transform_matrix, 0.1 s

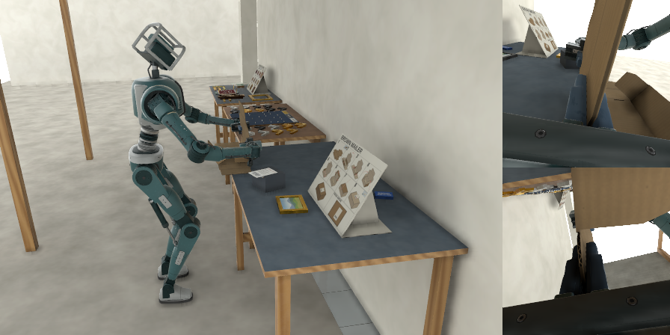R 486 -100 929, 1 100 -9, -100 1 -9, 3. L 486 119 953, -2 -99 13, -100 1 -10, 3. Base. Camera 172 -2210 1567, 14 93 -34, 99 -16 -2
right matrix: 0.091 -0.996 0.014 0.486 -0.086 0.006 0.996 -0.100 -0.992 -0.092 -0.085 0.929; gripper: 0.003
left matrix: -0.093 -0.995 -0.021 0.486 0.129 0.009 -0.992 0.119 0.987 -0.095 0.128 0.953; gripper: 0.003
base: 0.000 0.000 0.000

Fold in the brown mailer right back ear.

right matrix: 0.092 -0.996 0.011 0.485 -0.087 0.003 0.996 -0.100 -0.992 -0.093 -0.086 0.929; gripper: 0.000
left matrix: -0.098 -0.995 -0.021 0.486 0.134 0.008 -0.991 0.119 0.986 -0.100 0.133 0.953; gripper: 0.013
